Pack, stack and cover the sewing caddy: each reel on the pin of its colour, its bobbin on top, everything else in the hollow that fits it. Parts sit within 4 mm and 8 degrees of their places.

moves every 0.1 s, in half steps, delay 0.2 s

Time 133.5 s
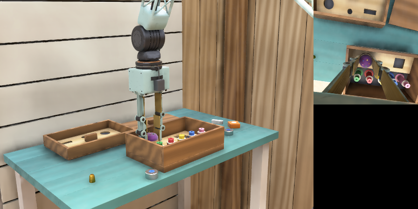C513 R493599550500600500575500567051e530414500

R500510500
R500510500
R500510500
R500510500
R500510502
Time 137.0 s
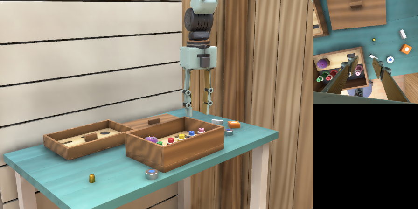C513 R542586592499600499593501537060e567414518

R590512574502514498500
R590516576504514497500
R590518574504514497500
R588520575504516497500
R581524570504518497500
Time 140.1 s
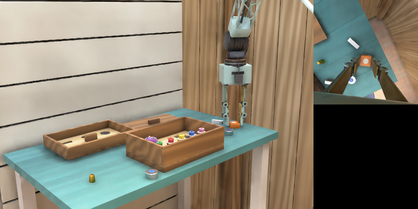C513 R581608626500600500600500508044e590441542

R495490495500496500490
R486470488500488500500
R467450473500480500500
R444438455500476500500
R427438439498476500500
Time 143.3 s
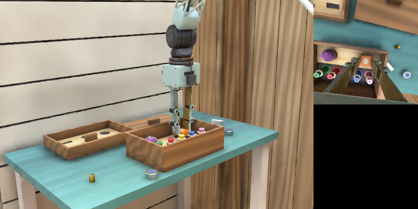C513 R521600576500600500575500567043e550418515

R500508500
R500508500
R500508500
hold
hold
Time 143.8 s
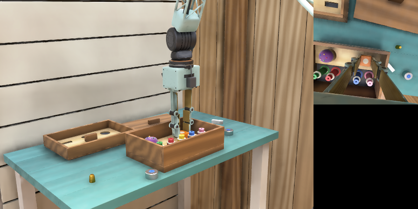C513 R521603576500600500575500567043e549420516

hold
R500500500500500500510
hold
hold
hold
R500488500
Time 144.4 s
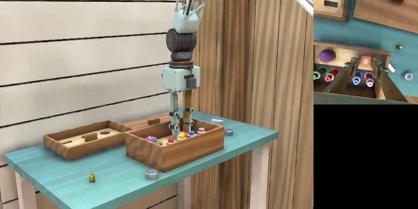C513 R521603576500600500575500567054e549420516

R500462500
R507436503
R517420507
R538426518
R562442532
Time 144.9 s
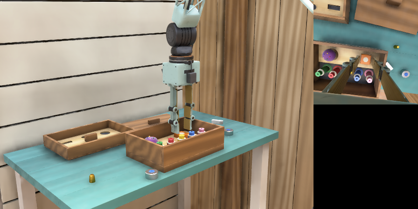C513 R522594576500600501575500567054e553413511

R582468543498502498500
R593488549
R598506550
R598516550
R595526549
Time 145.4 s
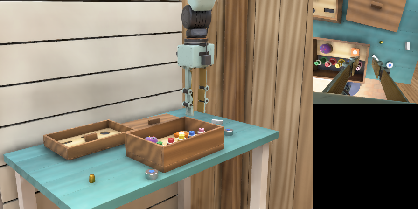C513 R538583584500600500575500566054e564409512

R593532547
R589538544
R576540540
R558538529
R536536520
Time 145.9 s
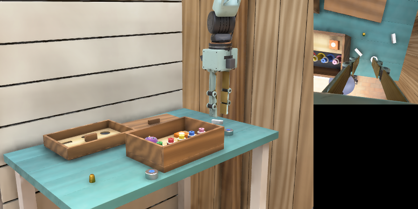C513 R564591598499600499575501566054e581417524

R520526509
hold
hold
hold
hold
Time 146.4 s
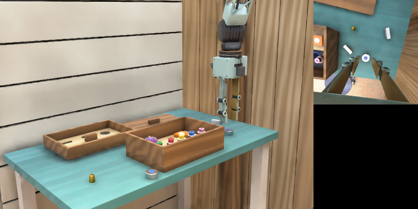C513 R571597602500600499575501566054e583421528

hold
hold
hold
R500516500
R500532500
R500546500
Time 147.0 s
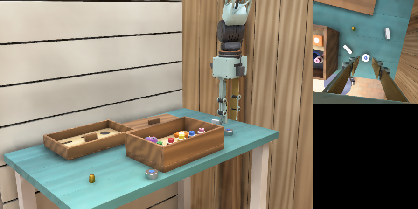C513 R571597601500600500575500566054e583421528

R500546500
R500540500
R500530500
hold
R500504500
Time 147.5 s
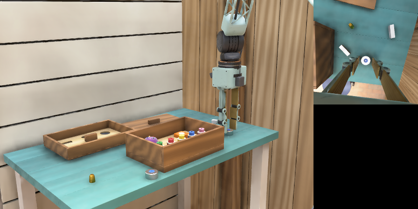C513 R571608601500600500575500566054e582428533

R500500500
hold
R500500500500502500460
R500500500500502500460
R500500500500500500460
R500500500500500500460
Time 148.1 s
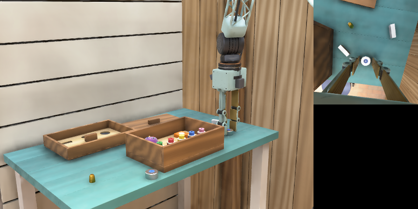C513 R571609601500600500575500566054e582428533

R500500500500500500490
R500500500500500500490
R500496500500500500490
R494472499
R484446501
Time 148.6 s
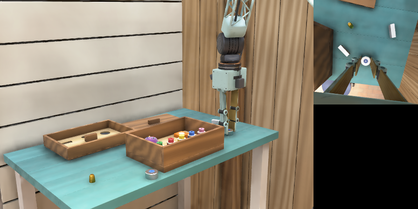C513 R571609601500600500576500565038e582428533

R458428501
R431426501
R407436501
R395448501
R389466502
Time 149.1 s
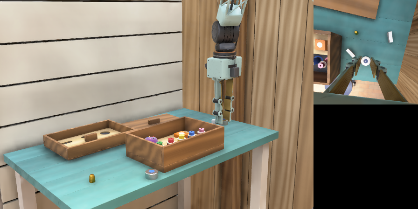C513 R560594602500600501576499565038e575419525

R385476501
R383482503
R383488503
R383492501
R383494501
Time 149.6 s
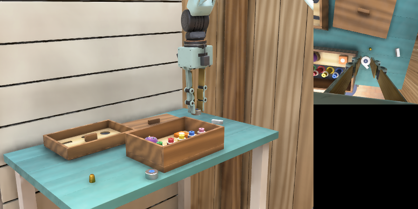C513 R532586602502600500576499565038e558421521

R383498501
R385504501
R383508503
R385508503
R385514503
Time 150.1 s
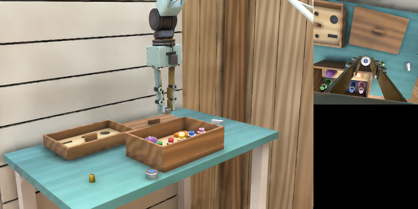C513 R501585602502600499576499565038e541429520

R383516501
R383520501
R385524503
R387530503
R391536502
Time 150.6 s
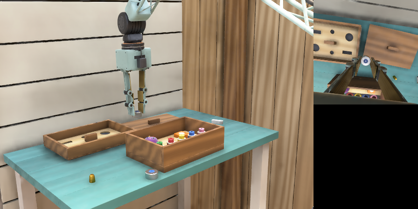C513 R471589603502600499576499565038e523444520

R401544502
R417548504
R446548503
R470538501
R488522502
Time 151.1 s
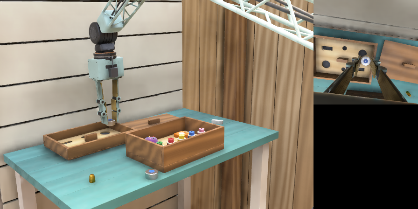C513 R448598603502600499576499565038e511460520

hold
hold
hold
hold
hold
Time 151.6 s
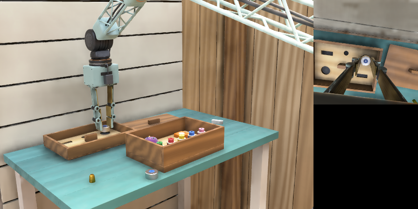C513 R444603603500600500576500565038e509464520

hold
R500504500
R500508498
R500512498
R500512500
R500510500
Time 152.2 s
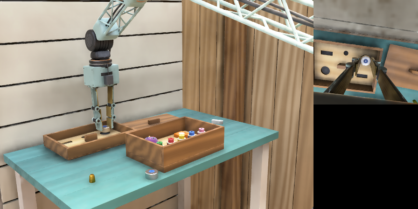C513 R444603603500600500576500565038e509465521

R500510500
R500508500
hold
hold
hold
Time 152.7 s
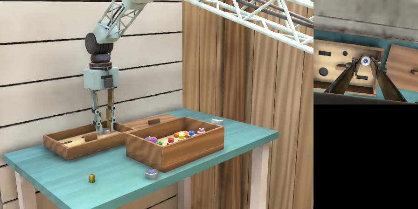C513 R444606603500600500576500565038e509467521

hold
R500500500500500500510
R500500500500500500508
hold
hold
R500488500
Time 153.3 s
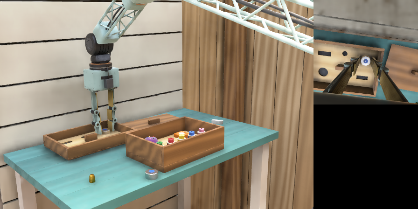C513 R444607603500600500576500565048e509467521

R500468500
R505452491500504500500
R512452478500514500500
R523460454500520500500
R535460429500522500500
